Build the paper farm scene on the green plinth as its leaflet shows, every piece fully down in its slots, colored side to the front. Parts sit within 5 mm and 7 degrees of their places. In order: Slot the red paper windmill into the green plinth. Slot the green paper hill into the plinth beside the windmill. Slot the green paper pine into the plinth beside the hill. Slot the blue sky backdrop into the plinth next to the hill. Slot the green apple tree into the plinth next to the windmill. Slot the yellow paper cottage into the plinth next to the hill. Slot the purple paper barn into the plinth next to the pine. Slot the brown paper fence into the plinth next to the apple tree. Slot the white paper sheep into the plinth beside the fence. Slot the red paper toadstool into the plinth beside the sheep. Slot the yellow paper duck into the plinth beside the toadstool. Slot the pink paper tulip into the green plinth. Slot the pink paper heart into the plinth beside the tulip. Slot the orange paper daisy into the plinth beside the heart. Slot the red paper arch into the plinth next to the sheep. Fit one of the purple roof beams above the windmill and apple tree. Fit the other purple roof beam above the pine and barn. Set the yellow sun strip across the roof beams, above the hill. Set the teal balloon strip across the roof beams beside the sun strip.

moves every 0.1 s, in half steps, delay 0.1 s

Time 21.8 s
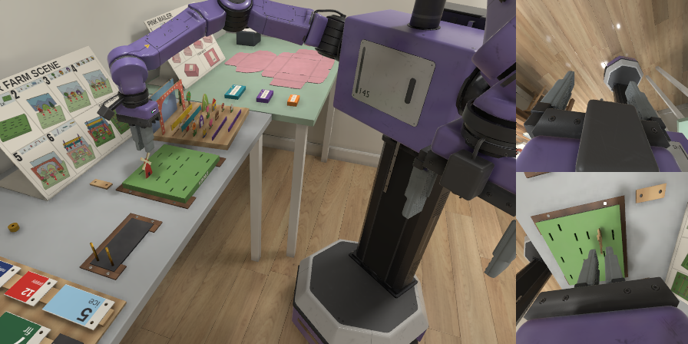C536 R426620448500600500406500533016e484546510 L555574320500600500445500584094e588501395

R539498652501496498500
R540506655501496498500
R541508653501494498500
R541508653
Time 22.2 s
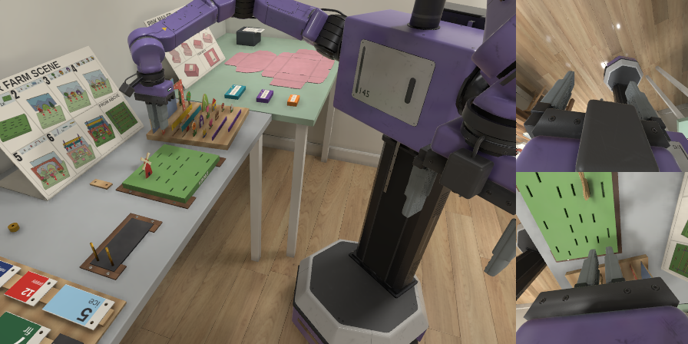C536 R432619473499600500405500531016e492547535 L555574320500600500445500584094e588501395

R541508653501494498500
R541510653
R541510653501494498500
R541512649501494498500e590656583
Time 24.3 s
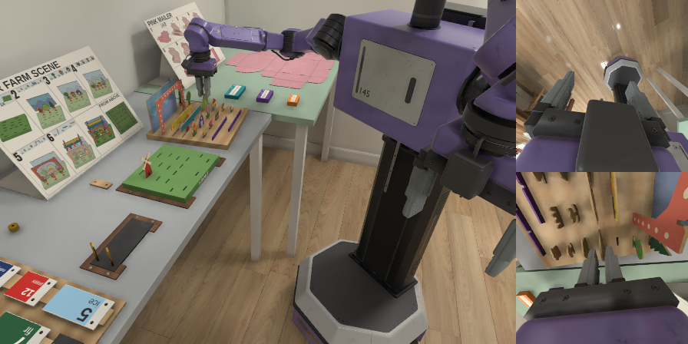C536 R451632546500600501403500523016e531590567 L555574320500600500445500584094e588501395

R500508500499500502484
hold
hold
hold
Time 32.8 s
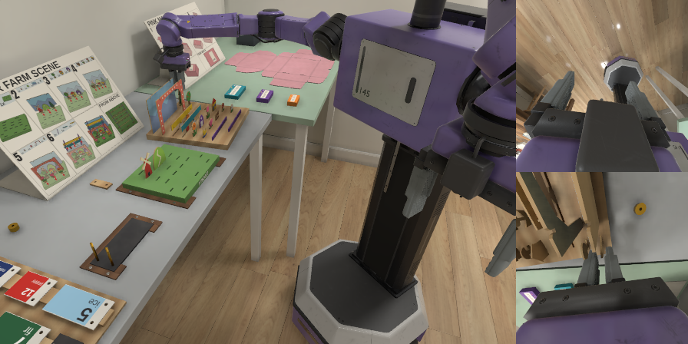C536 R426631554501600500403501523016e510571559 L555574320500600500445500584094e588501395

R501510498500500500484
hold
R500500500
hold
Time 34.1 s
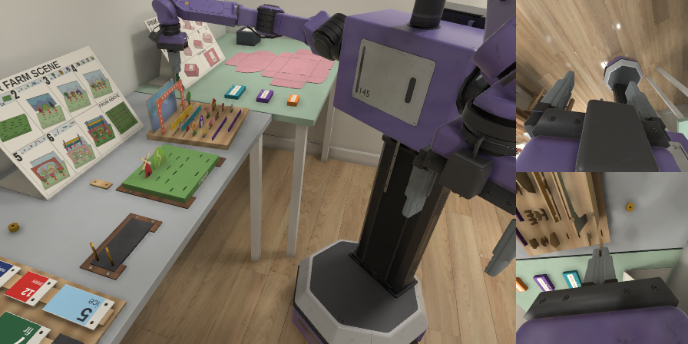C536 R426604554500600500403500524003e508566559 L555574320500600500445500584094e588501395

R507392418500504500500
R509436381
R513488356500504500500
R512522348500504500500
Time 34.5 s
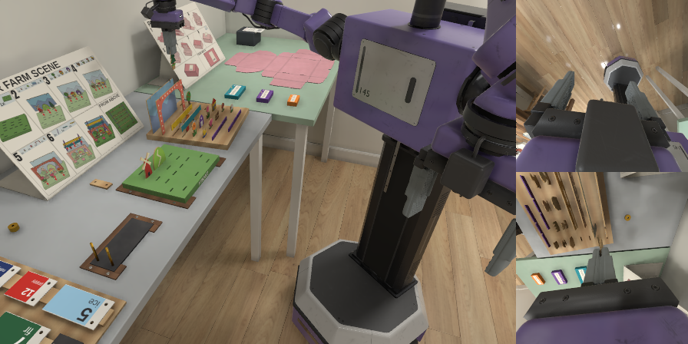C536 R427591541500600500403500525003e507560557 L555574320500600500445500584094e588501395

R515548348498506499500
R514558349498506499500
R514564349
R514564349497506501500e465484460
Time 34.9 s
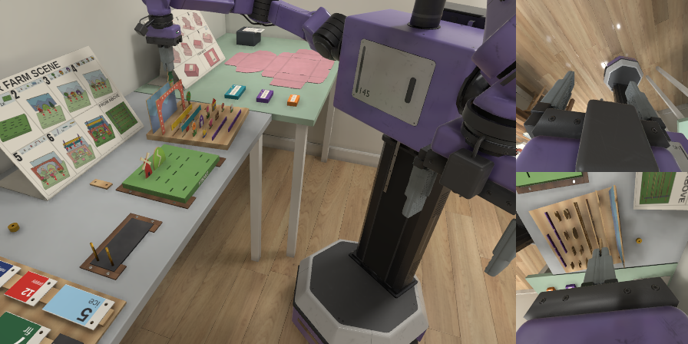C536 R429598516500600501404500528003e504557554 L555574320500600500445500584094e588501395

R514566349
R513566351497506501500
R513568351497506501500
R511570355
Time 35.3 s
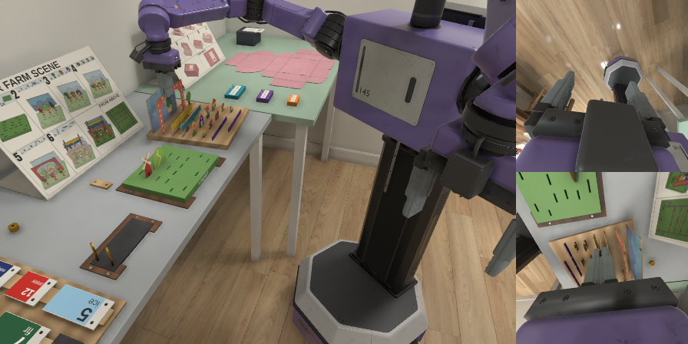C536 R432608491500600501405500531003e497553545 L555574320500600500445500584094e588501395

R511576369497504501500
R510580391
R506574431497502501500
R503562464
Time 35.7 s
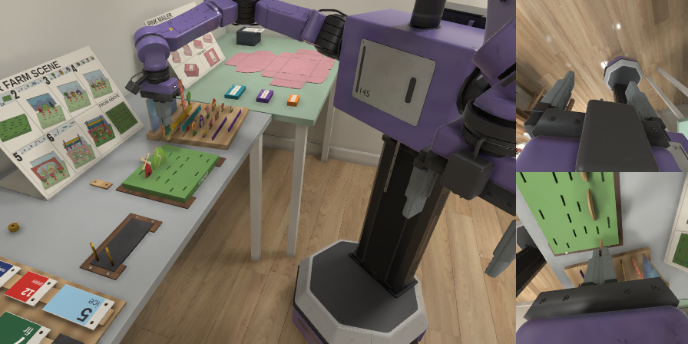C536 R433622469500600501406500533003e488553530 L555574320500600500445500584094e588501395

R500540488
hold
hold
hold
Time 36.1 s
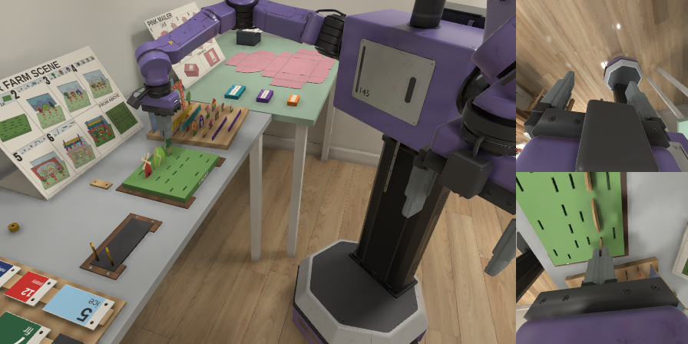C536 R433627467500600500406500533003e487554529 L555574320500600500445500584094e588501395

R500506500
R500514500
R500522500
R500524500
R500524500
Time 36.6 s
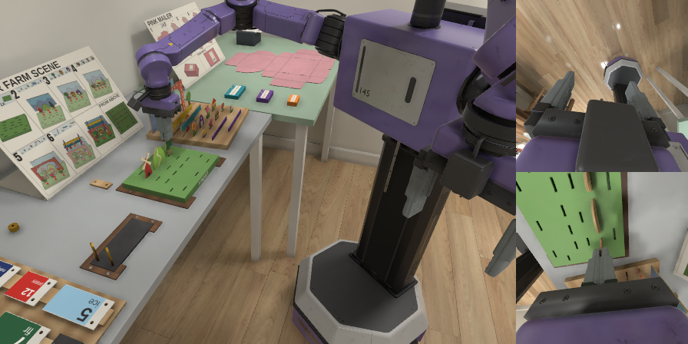C536 R433629467500600500406500533003e487555529 L555574320500600500445500584094e588501395

R500522500
R500516500
hold
hold
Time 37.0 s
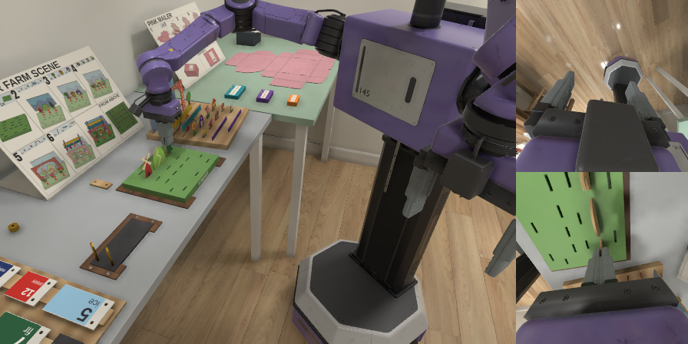C536 R433632467500600500406500533003e487556528 L555574320500600500445500584094e588501395

hold
hold
hold
hold
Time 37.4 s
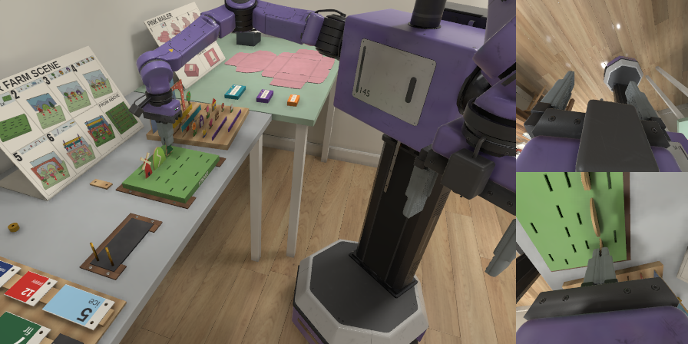C536 R433632467500600500406500533003e487556528 L555574320500600500445500584094e588501395

hold
R500504500498500499513
hold
hold
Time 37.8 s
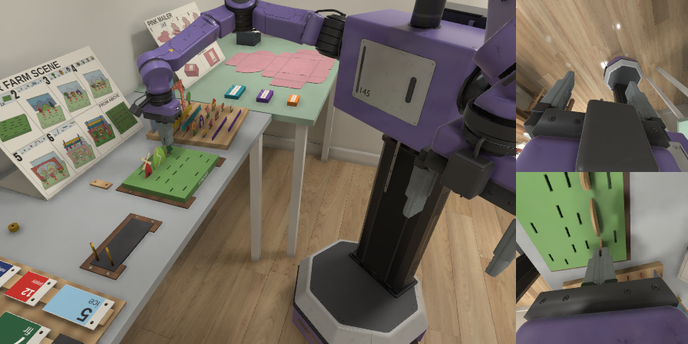C536 R433633467500600500406500533016e487556529 L555574320500600500445500584094e588501395

hold
R500492500
R500474500
R500448504
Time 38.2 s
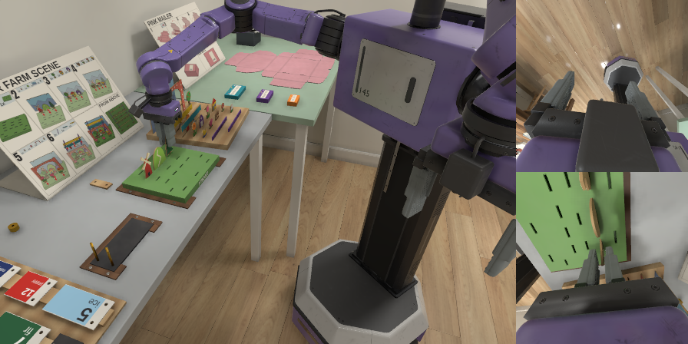C536 R433633467500600500406501533016e487556529 L555574320500600500445500584094e588501395

R497416512
R491398534502498501500
R481400575502496501500
R469420612502494501505
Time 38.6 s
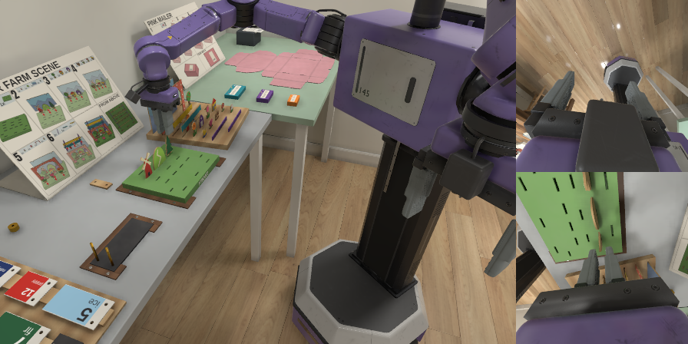C536 R432619470500600500405500533016e489551533 L555574320500600500445500584094e588501395

R461446642501492498500
R458468655501490498500
R457480661501490498500
R459486657500490500500
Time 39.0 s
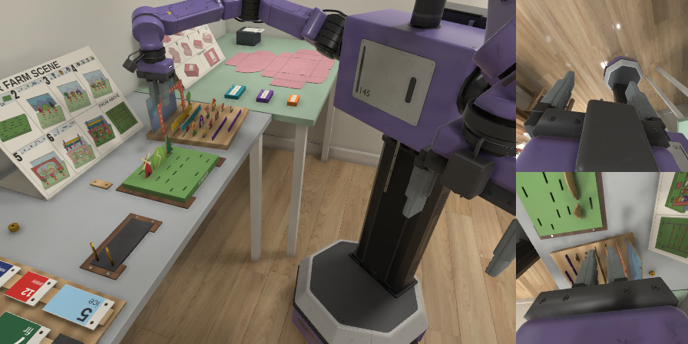C536 R426610493500600500404500528021e495552543 L555574320500600500445500584094e588501395

R462488648500492500500
R467496627
R476506593503496499500
R484514558
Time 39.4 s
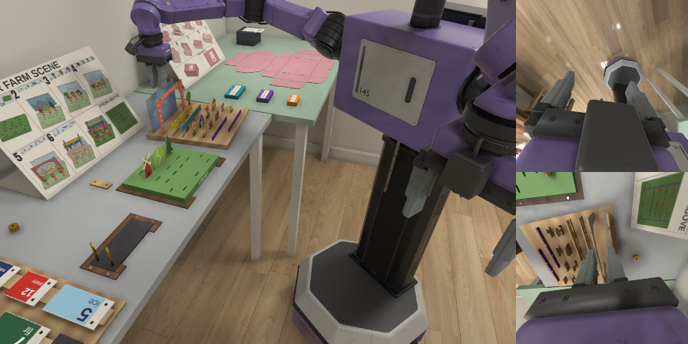C536 R421608514500600499403500524021e498554547 L555574320500600500445500584094e588501395

R491512527
R497506510
hold
hold
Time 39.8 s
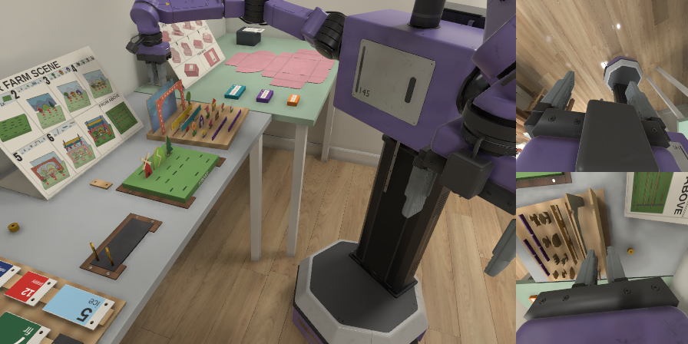C536 R419610522500600500403500523021e498555548 L555574320500600500445500584094e588501395

R501528503
R501554503
R501560503
R499544502499500502500
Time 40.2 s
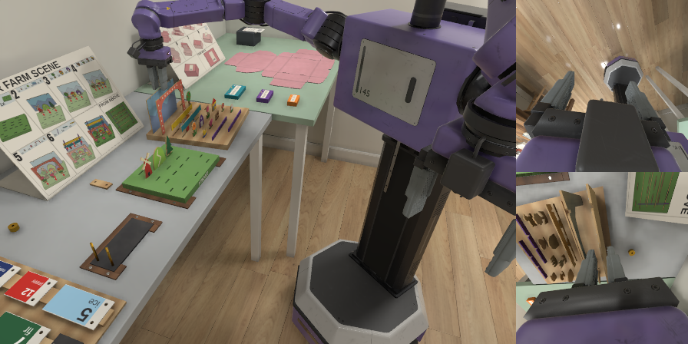C536 R419616522500600500403500523021e498556548 L555574320500600500445500584094e588501395

hold
R500508500499500502479
hold
hold
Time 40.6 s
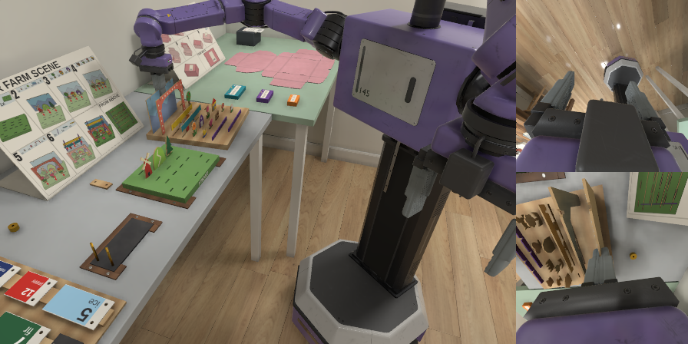C536 R419619522500600500403500523002e498557548 L555574320500600500445500584094e588501395

hold
R500496500
R500480500
R496462495
R480448476500502500500
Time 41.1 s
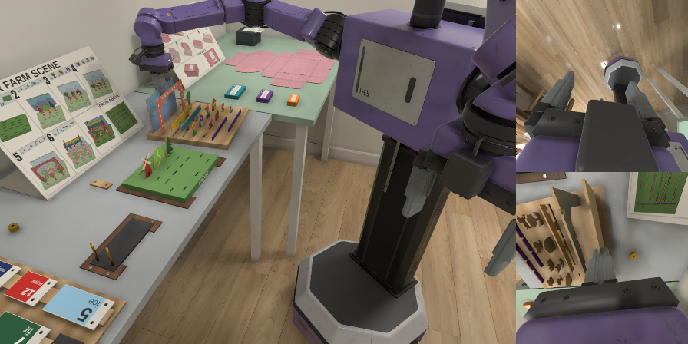C536 R419618522500600500403500523002e498557548 L555574320500600500445500584094e588501395

R460444450
R439456412500504500500
R428476379502504501500
R434492355502506501500
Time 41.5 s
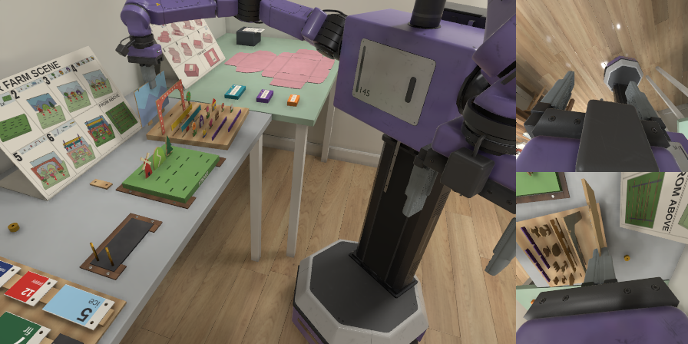C536 R410609511500600500403500525002e490551534 L555574320500600500445500584094e588501395

R453498343500506500500
R482500337499508502500
R512500337499508502500
R543500344499508502500e493496458
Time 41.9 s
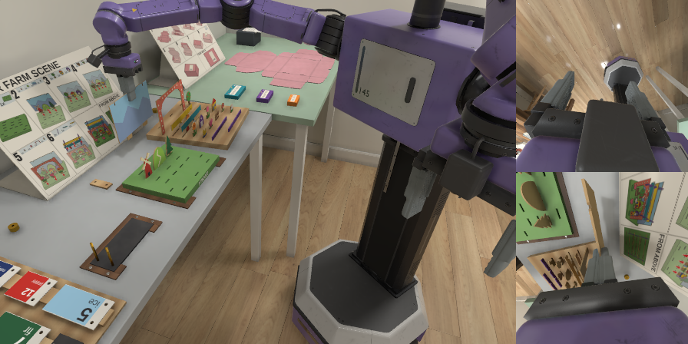C536 R404609488500600501404500529002e484551517 L555574320500600500445500584094e588501395

R566500353500506500500
R580502371498506499500
R584504392
R565518427498504499500
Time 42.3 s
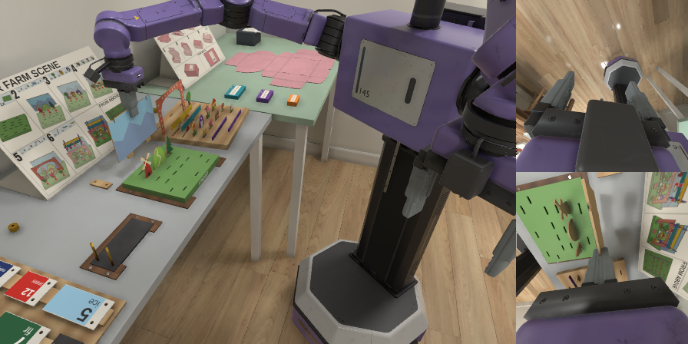C536 R415609463500600501405500532002e483549511 L555574320500600500445500584094e588501395

R541526459
R517526484
hold
hold
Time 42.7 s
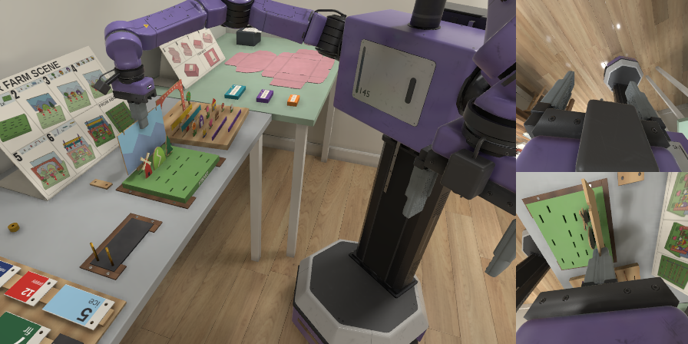C536 R422613456500600500406500534002e483549512 L555574320500600500445500584094e588501395

hold
hold
hold
R501506503
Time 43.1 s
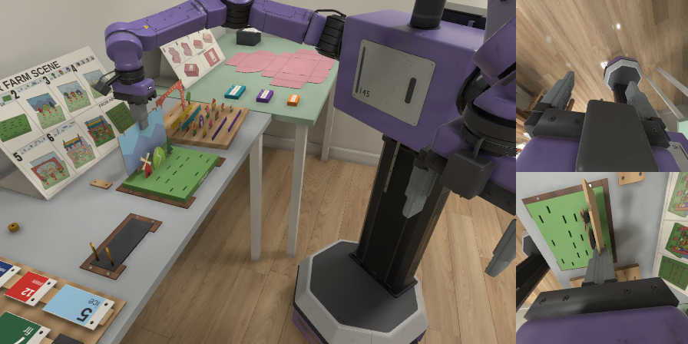C536 R422613456500600500406500534002e483550512 L555574320500600500445500584094e588501395

R501512503
R502520501
R500522500
R496522500499498497500
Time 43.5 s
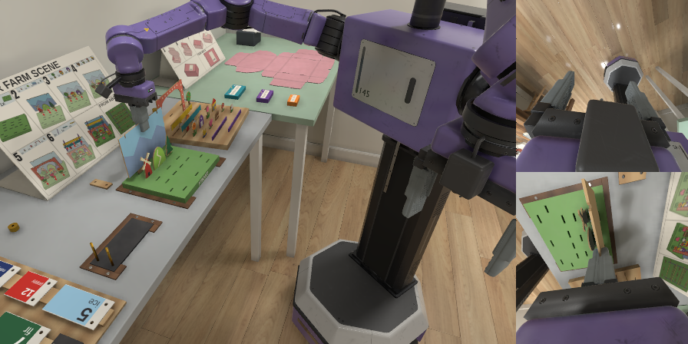C536 R422616456500600500406500534002e483551512 L555574320500600500445500584094e588501395

R493522503497498493500
R493520503
R495510501
R498502499
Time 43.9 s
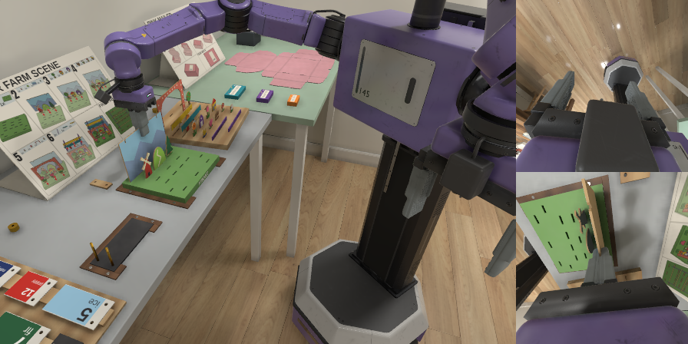C536 R421619457504600499406504533002e483552511 L555574320500600500445500584094e588501395

R501500498500500500500
hold
hold
hold
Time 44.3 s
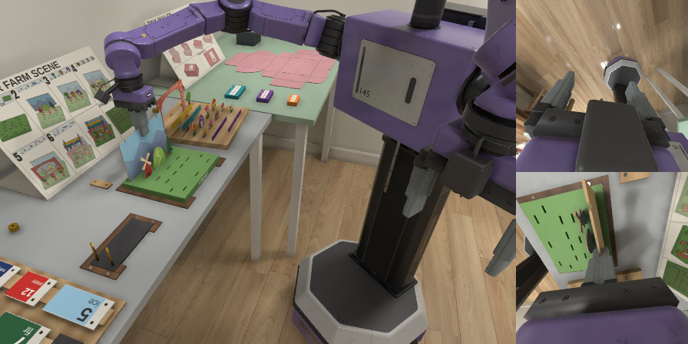C536 R421619457503600499406504533002e483553511 L555574320500600500445500584094e588501395

hold
hold
hold
R498502499500500500514
hold
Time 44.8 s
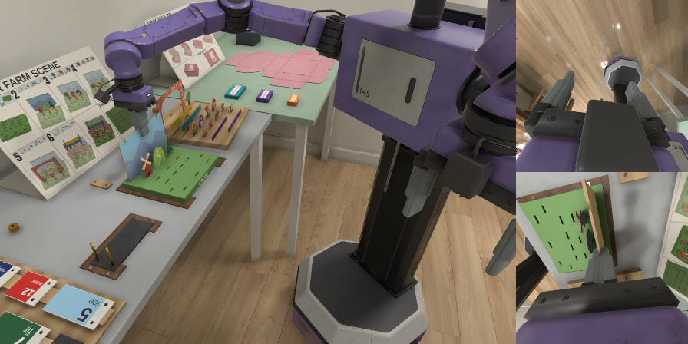C536 R421619457503600499406504533002e483553511 L555574320500600500445500584094e588501395

hold
hold
R502488501
R502472501
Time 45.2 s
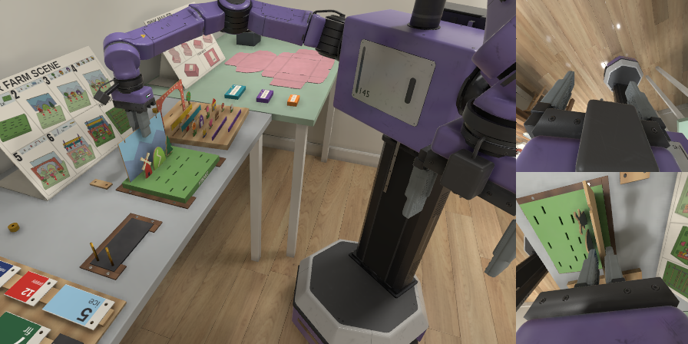C536 R421619456504600499406504533016e482553511 L555574320500600500445500584094e588501395

R503446511
R505422531501500503500
R509416566502498504500
R514430609503498507500
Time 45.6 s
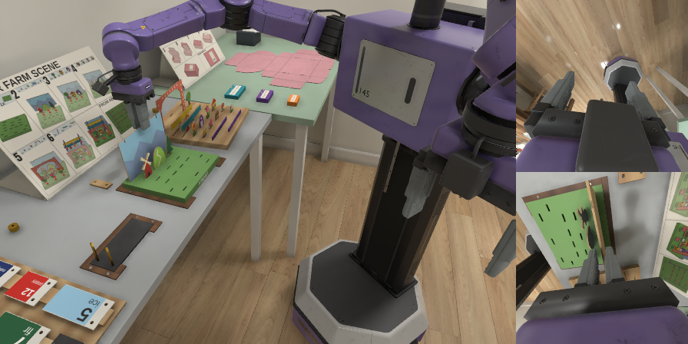C536 R421610459503600499406503533016e484548515 L555574320500600500445500584094e588501395

R518450640502496504500
R521466655
R523474659500496500500
R525478660501496498500
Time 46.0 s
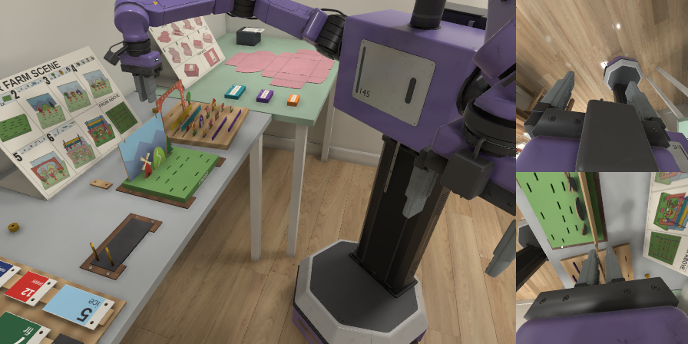C536 R424601481500600499405500531016e492547535 L555574320500600500445500584094e588501395

R527480661501494498500
R527480661
R524486662503494499500
R524494662
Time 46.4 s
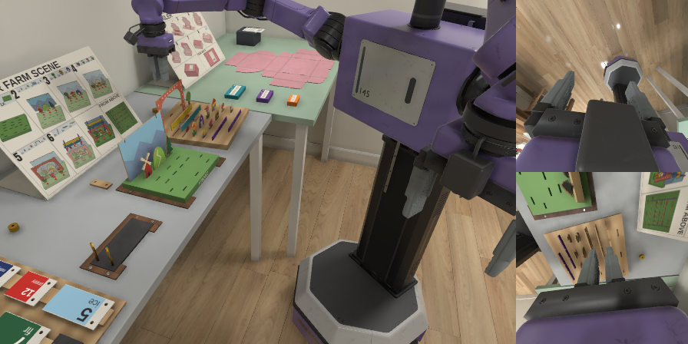C536 R428597508500600499404500529016e502554551 L555574320500600500445500584094e588501395

R525508660501494498500
R524526657
R523554647501496498500e544590536
R521584632503496499500e546582528
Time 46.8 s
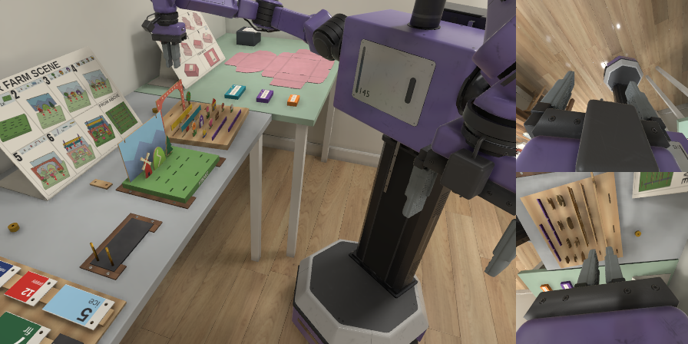C536 R432598534499600499403500526016e510569560 L555574320500600500445500584094e588501395

R516608608504496498500e541568520
R513620576
R508614545503498499500
R504592521
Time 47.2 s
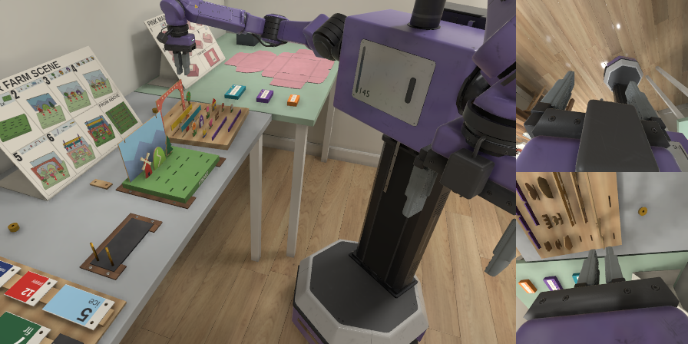C536 R434613550500600499403500524016e515578562 L555574320500600500445500584094e588501395

R502558508
R501528503
R500510500
hold
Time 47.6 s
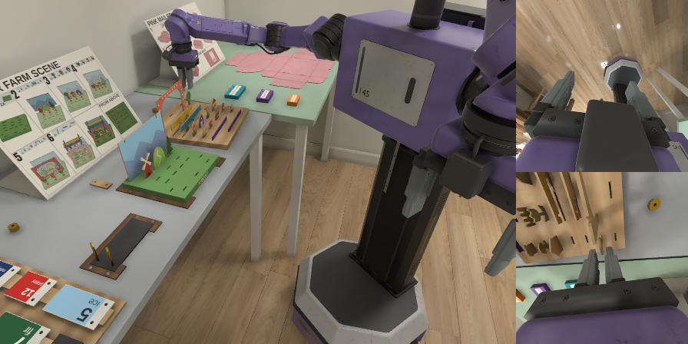C536 R434626553500600500403500523016e517583562 L555574320500600500445500584094e588501395

hold
hold
R501520498
R502538497
R502544497
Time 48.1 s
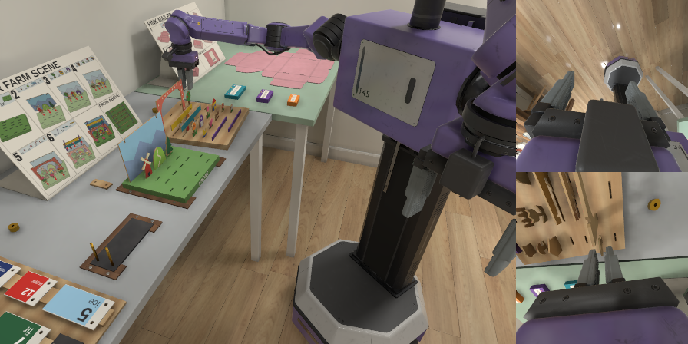C536 R434627553500600500403500523016e517584562 L555574320500600500445500584094e588501395

R502534497e503502502
R501518498
R502506501500500500484
R500500500
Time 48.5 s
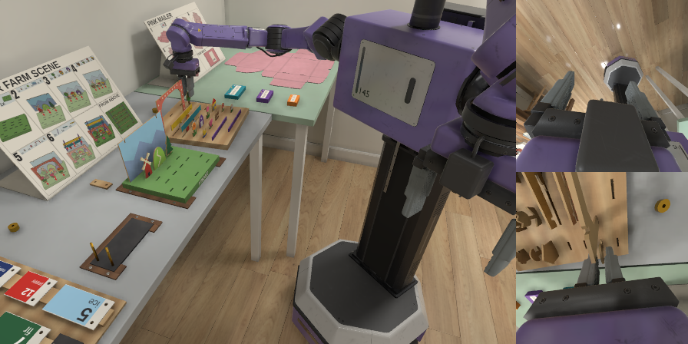C536 R435633552500600500403500523016e518584562 L555574320500600500445500584094e588501395

hold
hold
R500498500
R500482500
R501460498
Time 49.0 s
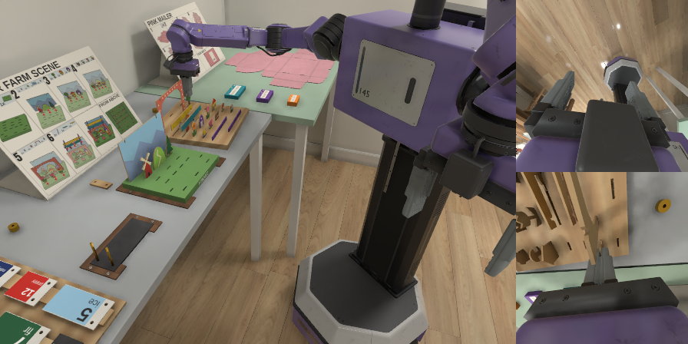C536 R435633552500600500403500523003e518584562 L555574320500600500445500584094e588501395

R507428492
R516404482
R540400454
R564412424501502498500
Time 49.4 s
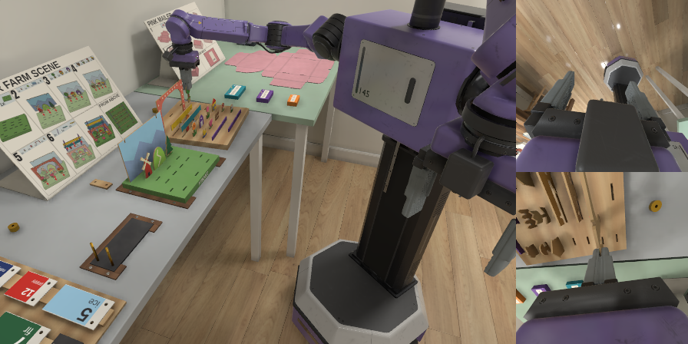C536 R436621551499600500403500523003e518581564 L555574320500600500445500584094e588501395

R583440398501504498500
R589464381
R585488367499504497500
R578504360498504499500e498522492
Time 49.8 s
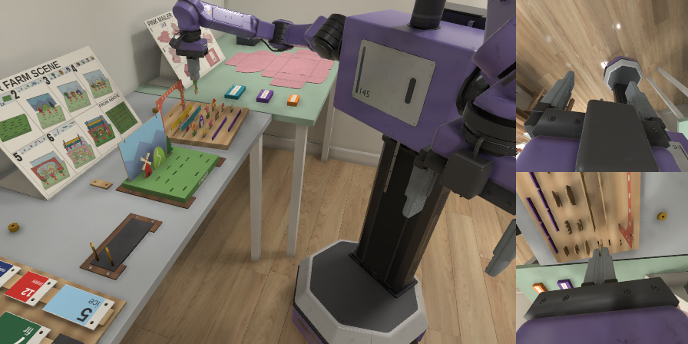C536 R447611537499600501403499525003e522582565 L555574320500600500445500584094e588501395

R566514353498504499500e480514486
R554518348498504499500e464492483
R539520343498504499500e444450480
R524520341e428406473
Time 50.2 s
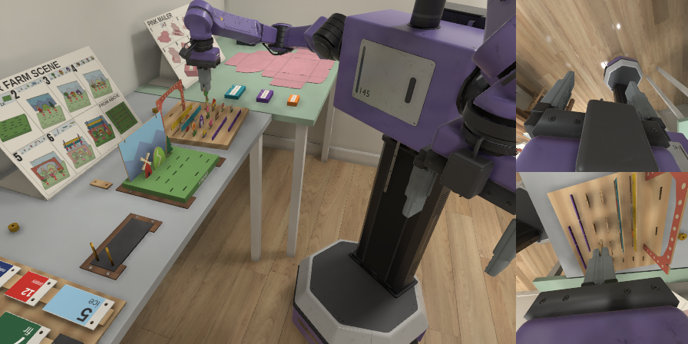C536 R458612513500600501404499527003e520584564 L555574320500600500445500584094e588501395

R505520342497504501500
R488520343496506500500e408324424
R468522348e407332390
R454522348496506500500e410372366
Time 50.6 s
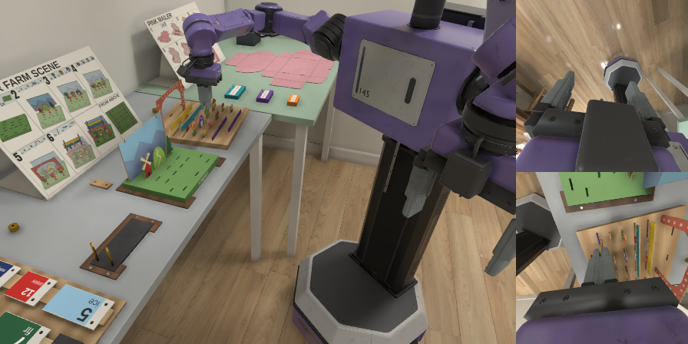C536 R460616487500600502404499528003e506563556 L555574320500600500445500584094e588501395

R439522349496506500500
R426522352
R414522359
R408520367496504502500
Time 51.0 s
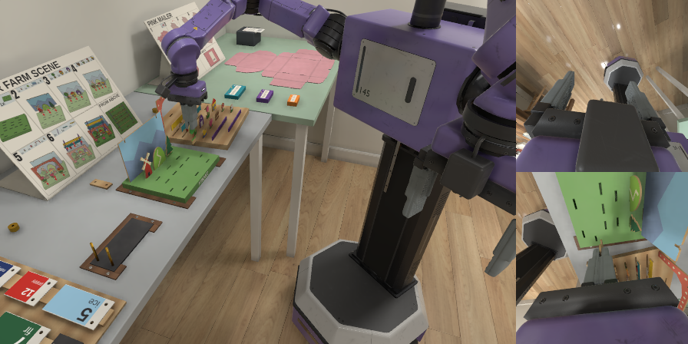C536 R449619460501600502405500532003e489543526 L555574320500600500445500584094e588501395

R408520381
R414522399
R436528431
R462534463
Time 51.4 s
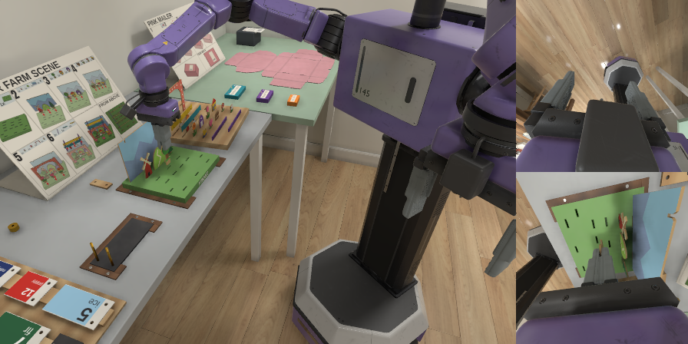C536 R435623441501600501406501533003e483547504 L555574320500600500445500584094e588501395

R483526485
hold
R498504499
hold
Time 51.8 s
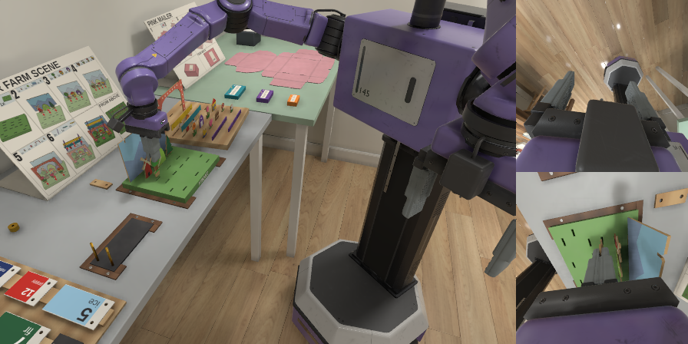C536 R431627438500600500406500533003e483549501 L555574320500600500445500584094e588501395

hold
hold
R499506502
R497514501
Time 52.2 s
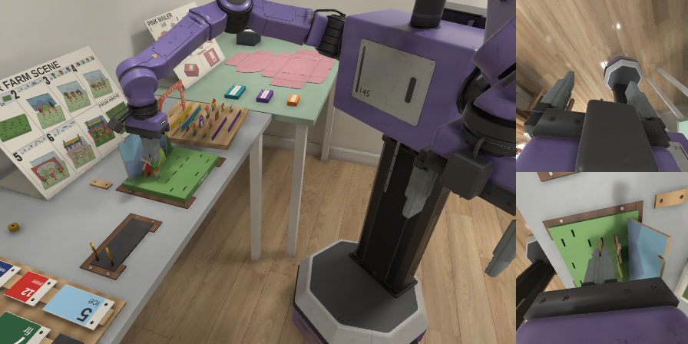C536 R431627438500600500406500533003e482549501 L555574320500600500445500584094e588501395

R497520501
R498522499
R500522500
R500522500
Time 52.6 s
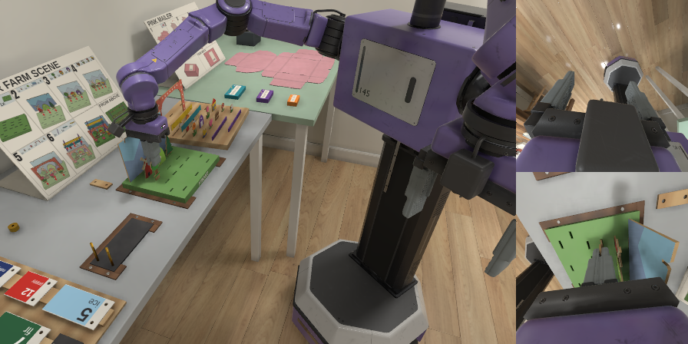C536 R431630438500600500406500533003e482551500 L555574320500600500445500584094e588501395

R500518500
hold
R500502500
hold
hold
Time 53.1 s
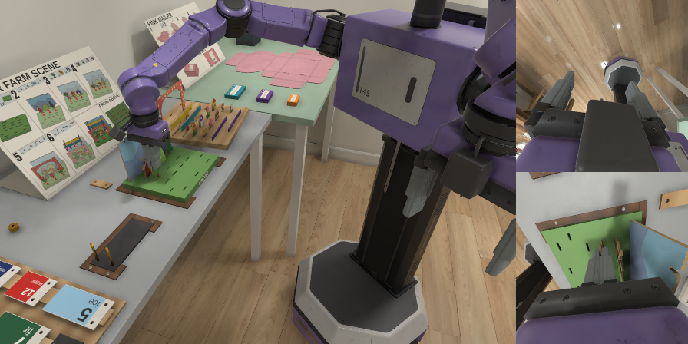C536 R431633438500600500406500533003e482552500 L555574320500600500445500584094e588501395

R500502500498500499514
hold
hold
hold
R500490500
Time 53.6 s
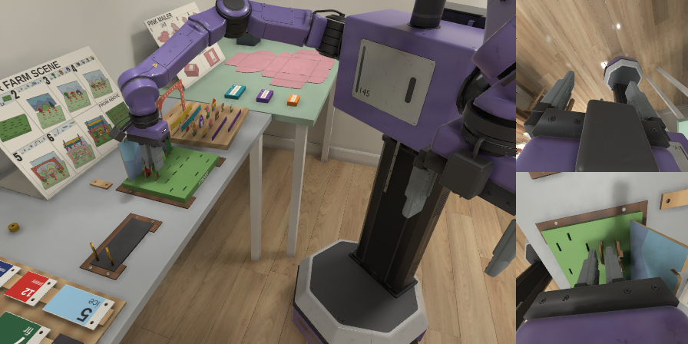C536 R431633438500600499406500533017e482552500 L555574320500600500445500584094e588501395

R500474500
R503454514
R511438537
R519442572
